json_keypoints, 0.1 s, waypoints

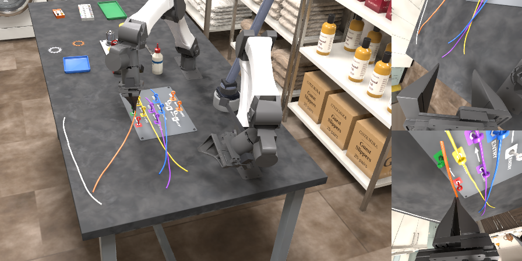R 353 52 72, 1 35 -94, -96 25 8, 2. L 199 367 113, 58 -31 -75, -81 -32 -49, 75. Camera 593 1332 940, -27 -76 -59, -95 30 6
{"right": {"points": [351.7, 10.0, 184.9, 363.5, 49.0, 71.5, 342.5, 54.6, 73.3]}, "left": {"points": [129.4, 403.7, 203.2, 160.7, 351.9, 89.1, 237.5, 382.2, 136.1]}}

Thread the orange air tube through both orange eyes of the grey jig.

{"right": {"points": [293.6, 34.5, 188.5, 301.6, 74.6, 75.2, 282.3, 79.2, 77.2]}, "left": {"points": [129.5, 403.7, 203.2, 160.7, 352.0, 89.1, 237.6, 382.3, 136.1]}}
